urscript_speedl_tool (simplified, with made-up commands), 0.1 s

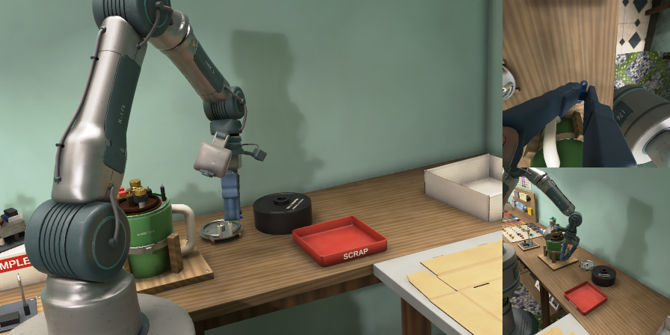R -97 552 1361, -2 96 -28, -6 -28 -96, 11. Camera 681, -3 31 95, 100 10 0

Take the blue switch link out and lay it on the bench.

speedl(in_tool([0.028, -0.062, 0.217, 0.01, -0.11, 0.30]), a=5)
rq_move(234)
